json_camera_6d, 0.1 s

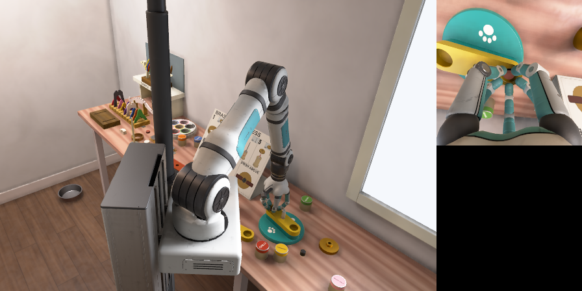R 230 253 1392, -4 85 52, 6 -52 85, 26, tips 0 -21 147, 19 -7 147, 12 17 146, -12 16 147, -20 -7 146. Base. Camera 1004, 4 -85 -52
{"arm": {"position": [0.230, 0.253, 1.392], "rotation": [-0.998, -0.062, 0.028, 0.056, -0.518, 0.854], "gripper": 0.026, "thumb": [0.000, -0.021, 0.147], "index": [0.019, -0.007, 0.147], "middle": [0.012, 0.017, 0.146], "ring": [-0.012, 0.016, 0.147], "little": [-0.020, -0.007, 0.146]}, "base": [0.000, 0.000, 0.000]}

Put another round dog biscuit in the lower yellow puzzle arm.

{"arm": {"position": [0.230, 0.253, 1.392], "rotation": [-0.998, -0.062, 0.028, 0.056, -0.518, 0.853], "gripper": 0.041, "thumb": [0.000, -0.029, 0.147], "index": [0.028, -0.009, 0.147], "middle": [0.017, 0.024, 0.146], "ring": [-0.017, 0.023, 0.147], "little": [-0.028, -0.010, 0.146]}, "base": [0.000, 0.000, 0.000]}
